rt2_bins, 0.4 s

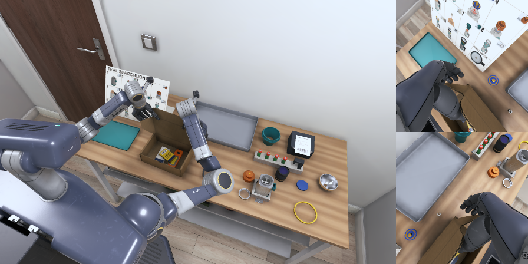R 577 -146 209, 15 49 -86, 22 -86 -46, 74, tips 13 2 124, 21 92 126, 4 91 125, -12 92 122, -26 93 108. L 578 74 207, 14 -50 -85, -23 -86 46, 74, tips 13 -2 124, 21 -91 125, 4 -91 125, -13 -92 121, -26 -94 108. Base. Camera -63 -433 1123, 56 23 -80, 39 -92 1

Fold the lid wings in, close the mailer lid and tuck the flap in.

0 122 132 130 163 156 101 59 129 128 128 128 128 128 128 128 128 128 128 128 127 128 128 122 124 129 93 155 155 59 129 128 128 128 128 128 128 128 128 128 128 128 127 127 128 128 128 128
